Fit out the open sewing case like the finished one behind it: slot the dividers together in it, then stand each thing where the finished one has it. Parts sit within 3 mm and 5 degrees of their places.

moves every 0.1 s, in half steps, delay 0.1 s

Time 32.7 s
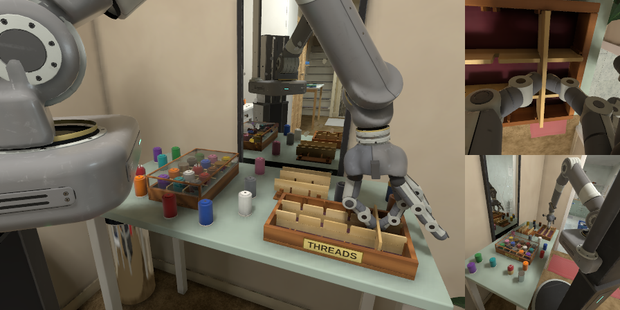C519 R579578370520598491589478459000t500489674i530594676m500510677r470603673e504433375

R498520500
hold
hold
hold
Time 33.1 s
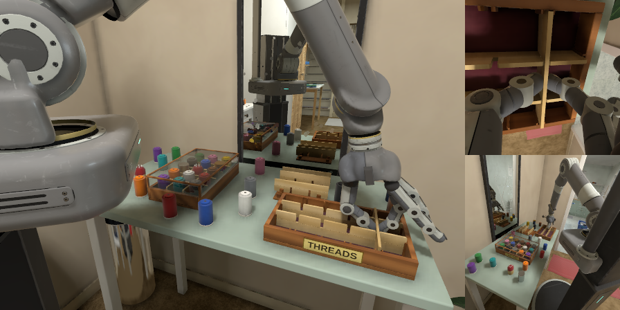C519 R579579370522597490588476460000t500491673i530594676m500511677r470603673e504433376

R500508498t500509496m500482492r500503498
R500504498t500499500m500499500r500501500
R500502498t500498500m500501500
Rt500497500m500502500
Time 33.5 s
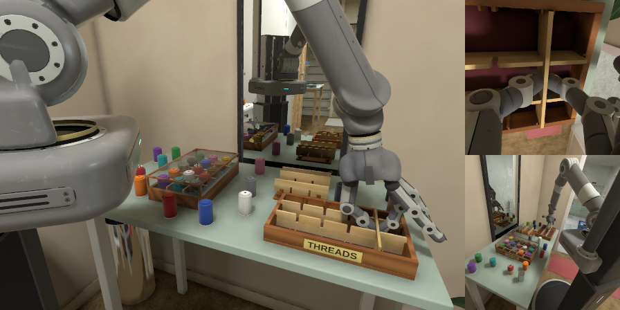C519 R579579370522597490589476460001t500489674i530594676m500513678r470603674e504433376

hold
Rt500498500i500502499m500501500
R500494500i500504498m500501500r500501499
R500470500t500499500
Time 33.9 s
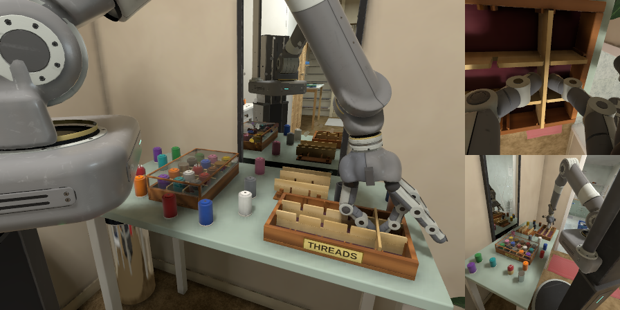C519 R579579370522597490588476460005t500486674i530595675m500515678r470603673e504433376

R499442504r500503499
R495422513t500499501i500510495r500509495
R488420524500504500500t500498501i500514493r500513491
R487446526500518502500t500497502i500520488m500501500r500514490
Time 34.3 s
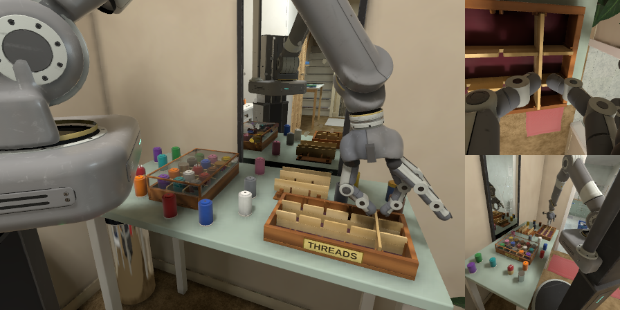C519 R578563372522597490588476459006t500485674i530604671m500515678r470610668e495424376

R489480528501530504500t500497501i500517489r500512490
R489498534501534504500t500497501i500513491r500509493
R484502539501536502500i500508494
R479502542501536502500r500504497
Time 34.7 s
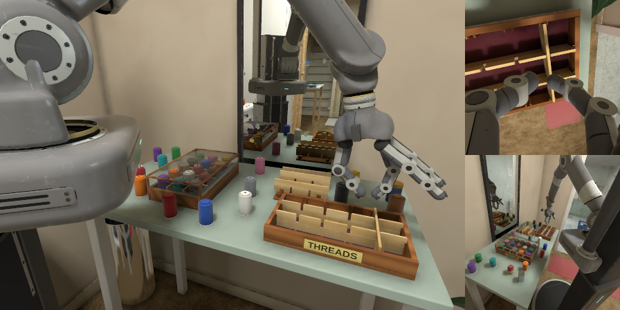C519 R575561380517598487575478438010t500483675i530623659m500516678r470623658e490426384

R479502544501534502500i500502498
R480504547501534502500
R478504546501534502500e479524542
R478504546501534502500
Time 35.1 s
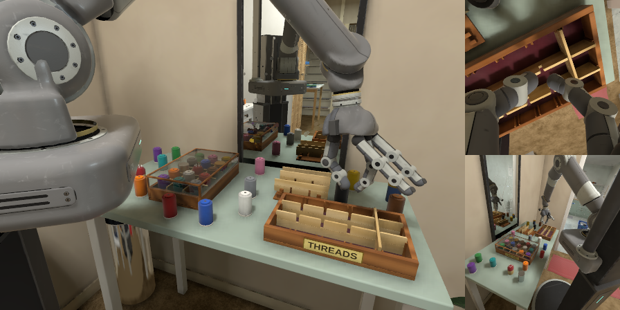C519 R570561390511598484556481420010t500482675i530624657m500516678r470624658e486431393

R479502544501534502500r500501499
R481502545504536501500
R479504544504536501500
R479504544502534500500r500502498
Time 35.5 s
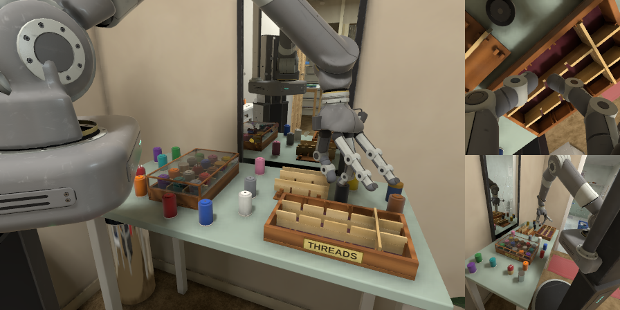C519 R565562400506599484532483407010t500482675i530625657m500516678r470623658e482435399

R481504545502534500500
R481502545504534501500
R479502542504534501500
R479504544504534501500
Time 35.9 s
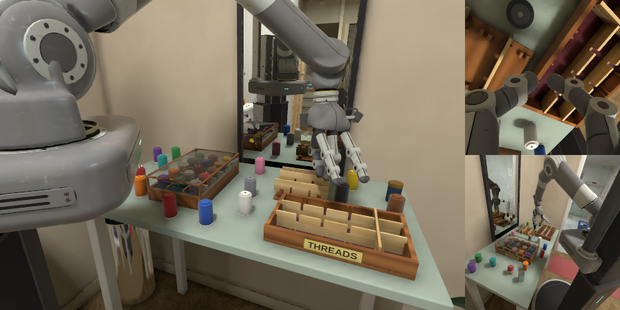C519 R560562409501599485506485401010t500482675i530625657m500516678r470623659e479439405

R479504544504534501500
R478502546504534501500
R479502542502534500500
R479502542502534499500
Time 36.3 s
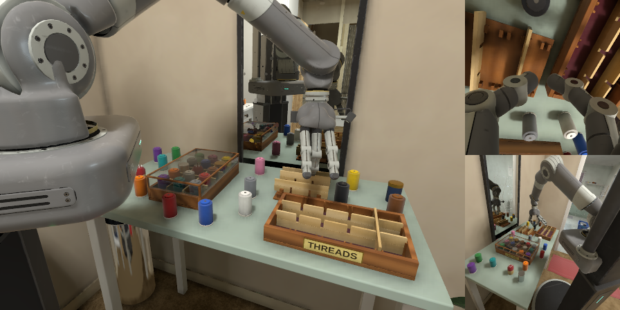C519 R555563420497599487480487403010t500482675i530625657m500516678r470623659e475443409

R482502539502530499500
R484502531502524500500
R491502520502516500500
R495502511502508500500
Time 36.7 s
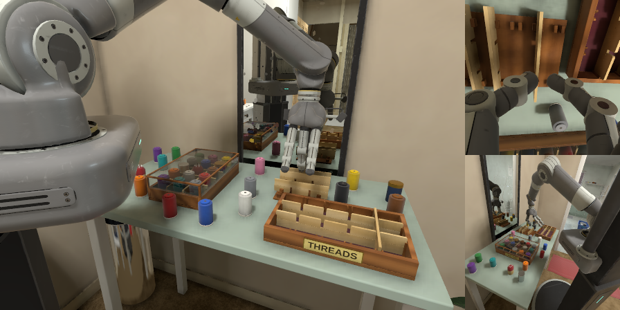C519 R552564427495599489461489409010t500482675i530625657m500516678r470623659e473445412

hold
hold
hold
hold
R501518494
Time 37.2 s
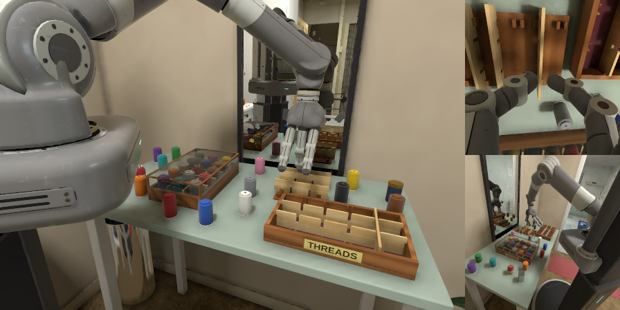C519 R552564427495599490461489409010t500482675i530625657m500516678r470623659e473445412

R502538492
R502552492
R501552496
R499542496500500498500
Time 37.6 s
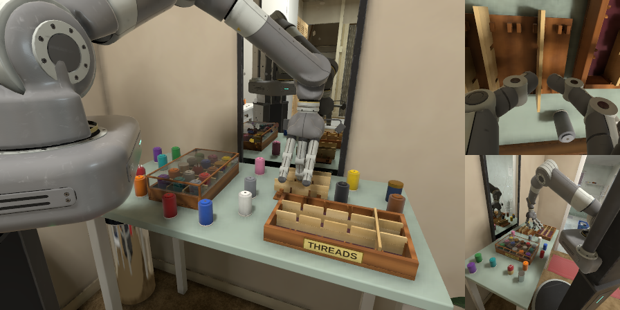C519 R552574426495599490461488409010t500482675i530625657m500516678r470623659e475451414

R500528498t500503500m500496500r500502498
R500516500t500504500
R500508502m500495500
Rt500504500m500495500
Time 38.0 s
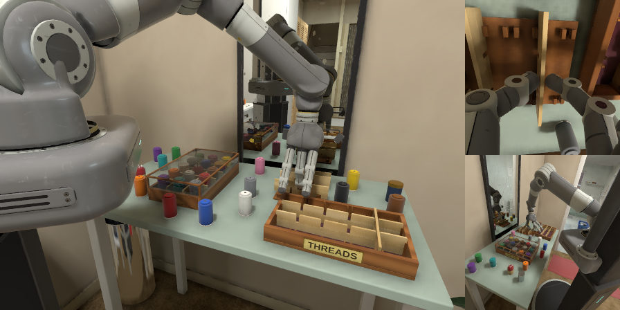C519 R552578426496599490461489409004t500485675i530625657m500513678r470622659e476453414

Rt500504500m500495500
Rt500503499m500494498r500502498
Rt500511495i500495504m500482491r500499501
R500496500t500519490i500493506m500470482r500496504
R500476500t500521489i500493506m500467480r500492506
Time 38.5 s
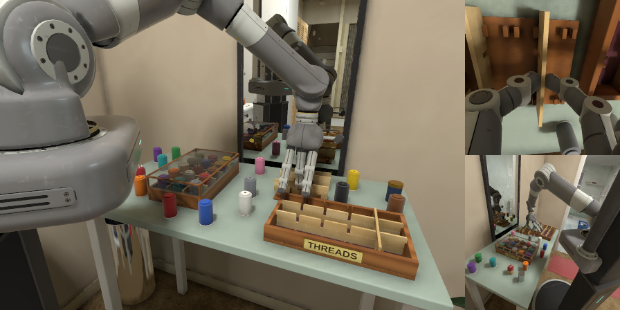C519 R552578426496599490461489409000t500487675i530622659m500510678r470621660e476453414

R500452498t500522489i500492506m500467481r500491507
R501426496i500492506r500492506
R502412490500498500500i500492506r500492505
R505426481500490500500i500492505r500494504
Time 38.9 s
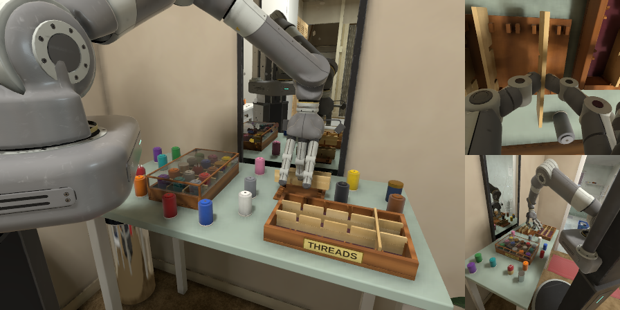C519 R552566425496599490461490409000t500488675i530613666m500509677r470612668e473444411

R507454471500480502500i500492505m500467481r500495503
R512476470498472501500i500492505r500494504
R509490471498466500500i500492505r500495503
R508496467500464500500
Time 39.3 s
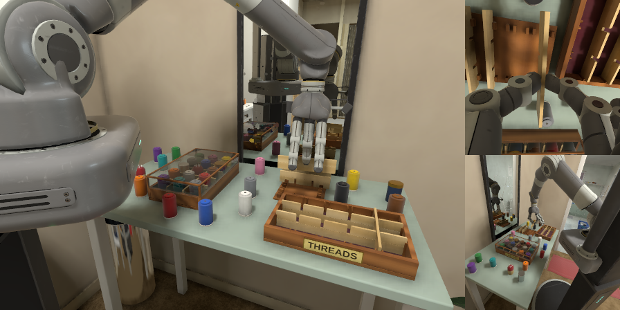C519 R554557419498599489477489403000t500488675i530604672m500509677r470605672e473437406

R512498462500464500500
R514498458500464500500
R510498459500464502500r500499500
R510498459500464500500
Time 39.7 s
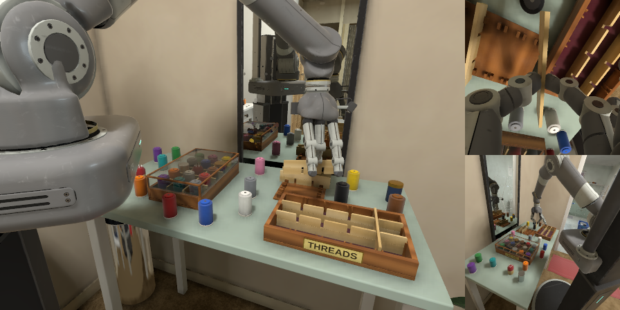C519 R557556410501599489509489401000t500488675i530599675m500509677r470602674e476432400

R512498460500466500500r500498501
R512498460500466500500r500497501
R512498460498464500500
R512498458498464500500
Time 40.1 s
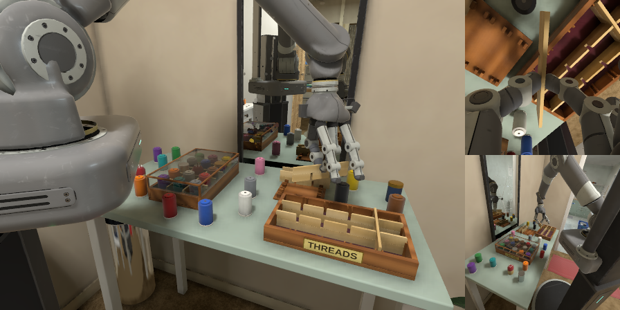C519 R560556401504599490535489407000t500488675i530599675m500509677r470598675e479428394

R510498459500464500500r500496501
R512498460500464500500
R512498458500466500500
R512498460500466500500
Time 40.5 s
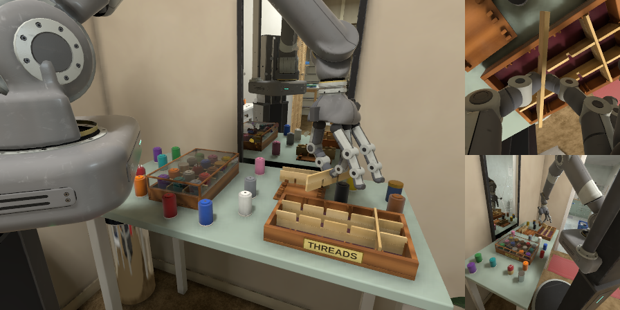C519 R562556393506599491557489419000t500488675i530599675m500509677r470595676e482424387

R510498459500464500500
R512498462500464500500
R509500465500466500500
R507502473500466500500
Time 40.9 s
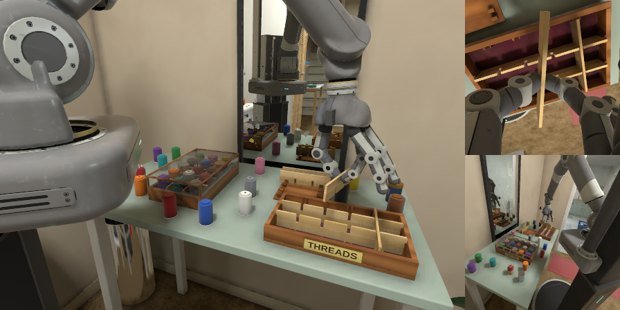C519 R565556384509599493577489437000t500488675i530599675m500509677r470594676e486420379

R506506477500466500500
R509518471500472500500
R511532466499482498500
R507538473499492498500
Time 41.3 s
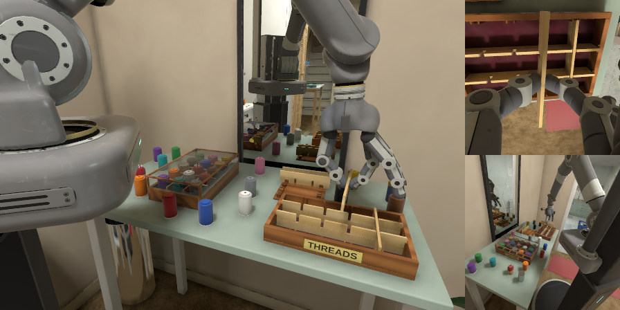C519 R567560377511599495590488458000t500488675i530599675m500509677r470594676e490420374

R503534488500498498500
R501522496500500498500
R500512498
hold
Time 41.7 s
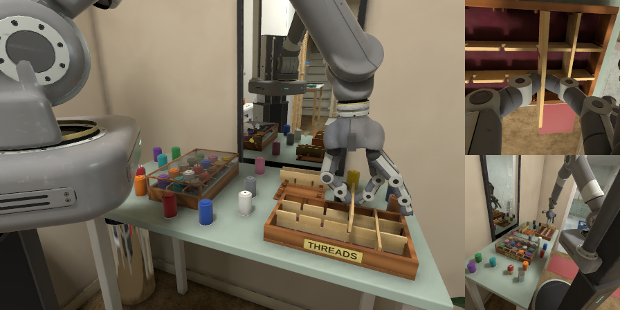C519 R567565375512599495590487459000t500488675i530599675m500509677r470594676e493423374

hold
hold
R498506500499500498500
R498514500
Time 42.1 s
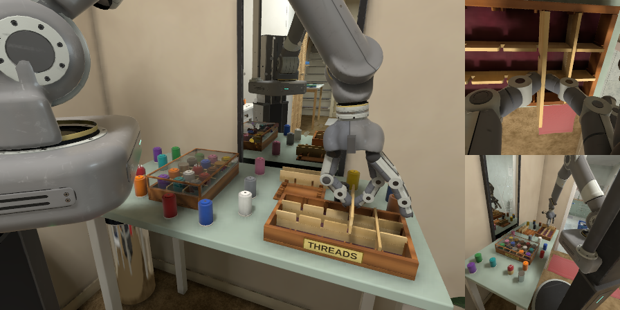C519 R567566375513599494590486459000t500488675i530599675m500509677r470594676e493423375

R498516501
R500514500
R500516500
R500520500
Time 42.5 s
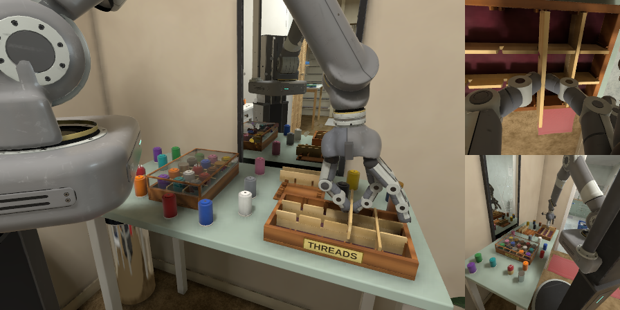C519 R567569375513599494590486459000t500488675i530599675m500509677r470594676e495425376

R500526500500500498500
R500536500499500496500
R498542500496500493500
R496540499494500490500
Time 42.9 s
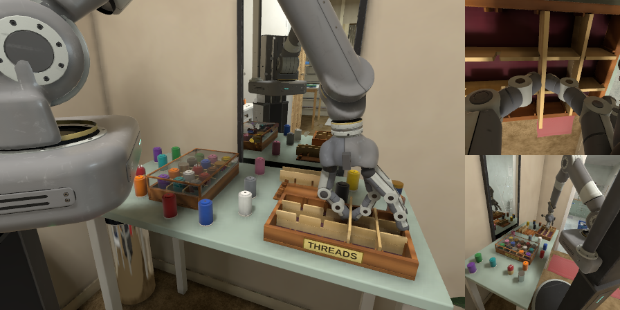C519 R567575375516598493589482459000t500488675i530599675m500510677r470594676e497428378

R498536501496500491500
R498530500496500493500
R499522498
hold
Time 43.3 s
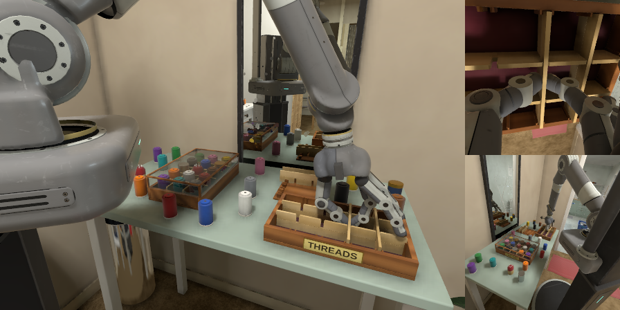C519 R567579376522597490588476460000t500489674i530599675m500510677r470594676e496430382

R500516498500500500500
hold
hold
R500508498t500514494m500473487
R500502498t500505498m500490496
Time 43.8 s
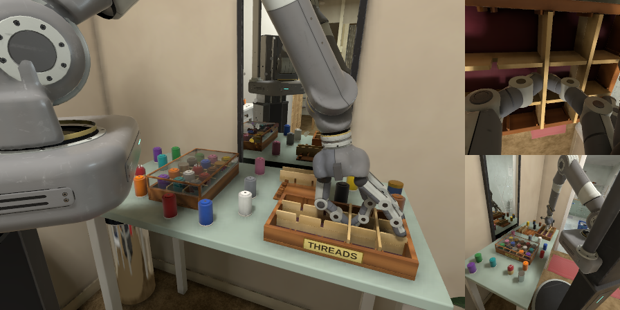C519 R567579376522597491588476460000t500490673i530599675m500511677r470594676e496430382

Rt500499500m500501500
Rt500498500m500502500
Rt500497500m500502500
hold
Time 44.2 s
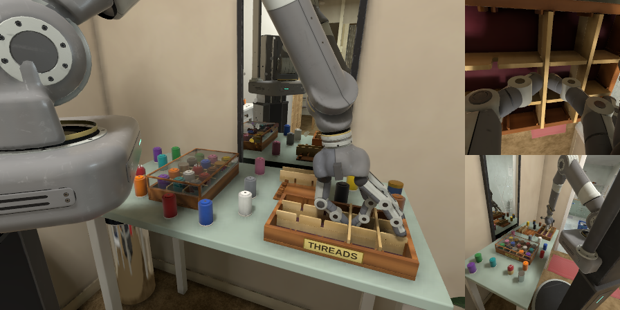C519 R567579376522597490588476460002t500488674i530599675m500514678r470594676e496430382

R500494500t500498500i500502499m500502499r500502499
R500468500
R500440502i500506497r500507497
R496422516t500498501i500513492m500501500r500517491
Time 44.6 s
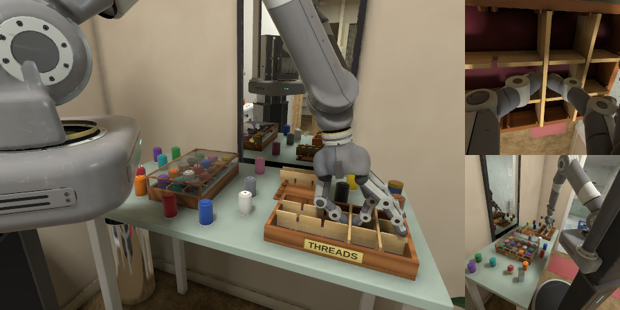C519 R567574375522597490588476460006t500486674i530601674m500515677r470596675e492426381

R495420528500504500500t500498501i500517489r500519489
R498446533500516502500t500497502i500514490r500519488e456488528
R499478531499530504500i500512491r500514490
R499498539501536504500t500498501i500508493r500510493
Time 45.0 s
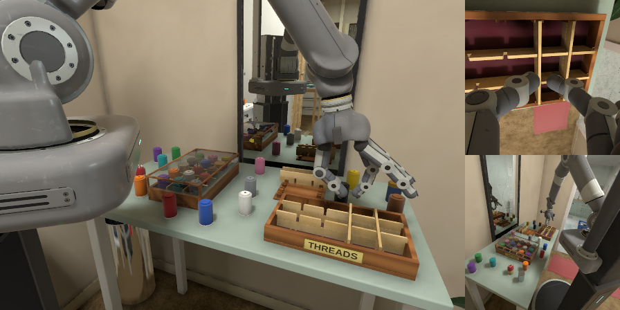C519 R566560381520597489585477452008t500484675i530617664m500515677r470616664e483423386

R497504547501536502500i500505496r500506495
R495504552501534502500t500499500i500505496
R495504554501534502500
R495504554501534502500r500503497
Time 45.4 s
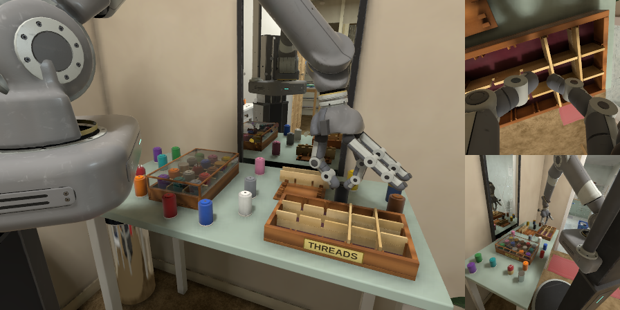C519 R565561391515598485569479431010t500482676i530623659m500515677r470622659e480429395

R495502554502534500500i500502498r500503497
R495502552502534500500
R495504552504534501500
R497504555504536501500
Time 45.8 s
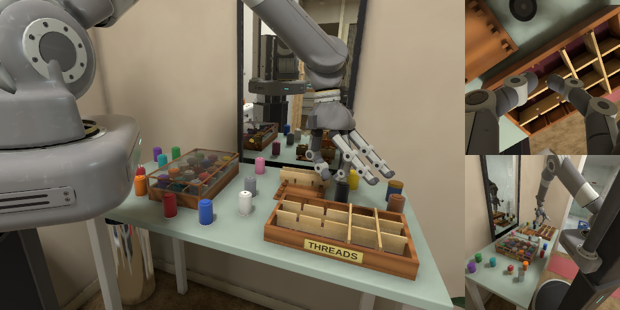C519 R564561403510598483548481414010t500482676i530623659m500515677r470622659e478436403

R495504554503536503500i500503497r500504496
R495502552503534503500
R496502550504534501500
R495504552504534499500
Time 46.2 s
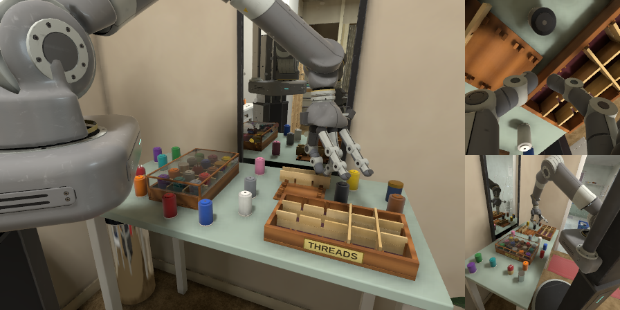C519 R563562415504599484523484404010t500482676i530622659m500515677r470622659e478443408

R495504554502534500500
R495502552502534500500
R495502552504534499500
R495502552504534499500
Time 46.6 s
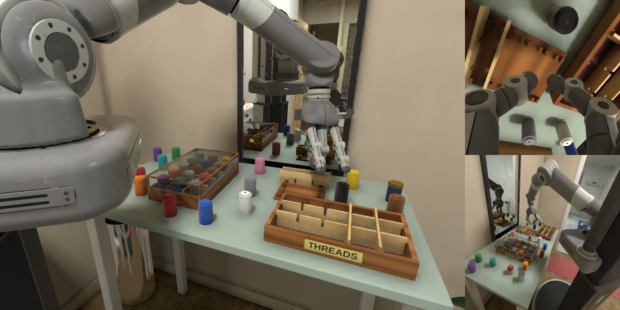C519 R561563427500599485497485401010t500482676i530622659m500515677r470622659e477450413

R495502552504534499500
R496504550504532501500
R495504546504530501500
R497502536502524499500
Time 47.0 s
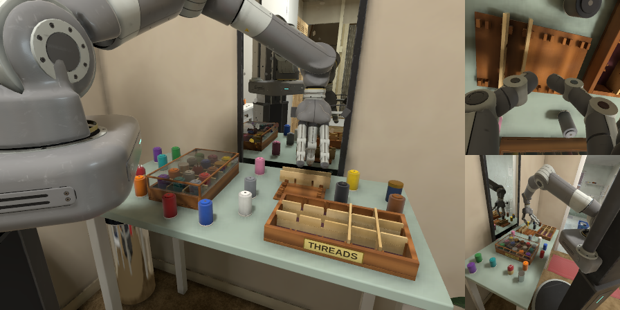C519 R560563439496599488471488405010t500482676i530622659m500515677r470622659e478456415

R498502524502516499500
R499500512502508500500
R500500502
R500500500
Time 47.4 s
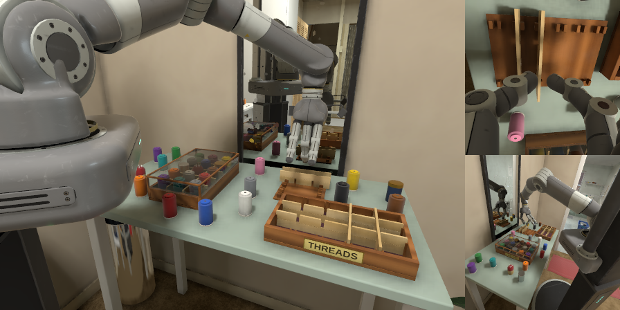C519 R560564443495599490461489409010t500482676i530622659m500515677r470622659e478458416

hold
R500502500
R499518498
R497536495
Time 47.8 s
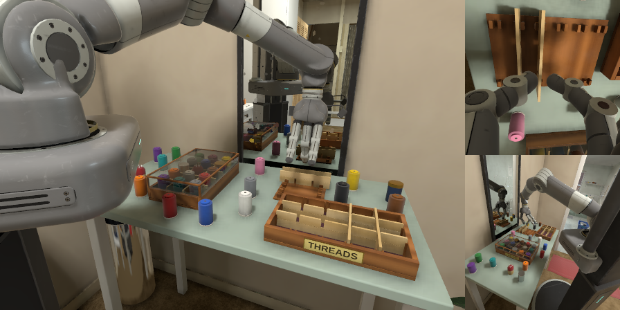C519 R560565443495599490461489408010t500482676i530622659m500515677r470622659e478459416

R498550493
R499552496
R499542498
R498528500500500498500t500504500i500502498m500497501r500503498
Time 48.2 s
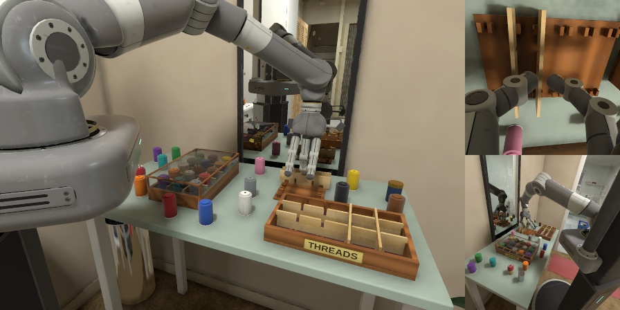C519 R559576442495599490461489408010t500482676i530622659m500515677r470622659e479464418

R498516500t500505500
R500508498m500496500
Rt500505500i500503497m500495500
R500500500t500505500m500494500
